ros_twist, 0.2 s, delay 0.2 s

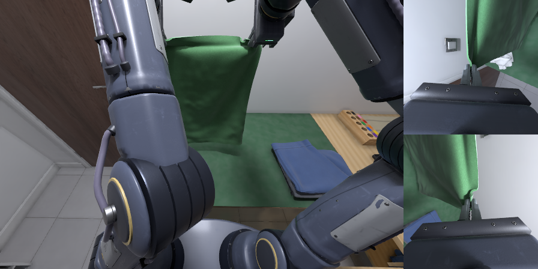R 506 -140 1329, 72 -1 -69, 69 -2 72, 4. L 512 108 1327, 72 -1 -70, -70 1 -72, 3. Base. Head 0 49. Camera 50 -1 1462, 66 0 -75, 0 -100 0

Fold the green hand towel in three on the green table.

right_twist: {linear: {x: 0.000, y: 0.000, z: 0.000}, angular: {x: 0.00, y: 0.00, z: 0.00}}
right_gripper: {position: 0.002}
left_twist: {linear: {x: 0.000, y: 0.000, z: 0.000}, angular: {x: 0.00, y: 0.00, z: 0.00}}
left_gripper: {position: 0.001}
cmd_vel: {linear: {x: 0.000, y: 0.000}, angular: {z: 0.00}}
head: {pan: 0.00, tilt: 0.00}
